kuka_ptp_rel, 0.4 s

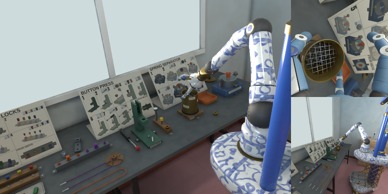R joints 55 34 37 115 -67 -5 94, 614 -164 171, 71 6 -71, 41 -85 34, 130, tips 0 -73 146, 63 36 146, -63 37 146. Torso joints 530. Base. Camera -285 768 828, 72 -50 -47, -61 -78 -11

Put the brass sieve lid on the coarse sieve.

PTP_REL {A1 16.16, A2 2.95, A3 20.68, A4 1.03, A5 -2.55, A6 11.18, A7 -1.92}
GRIP(129.6)
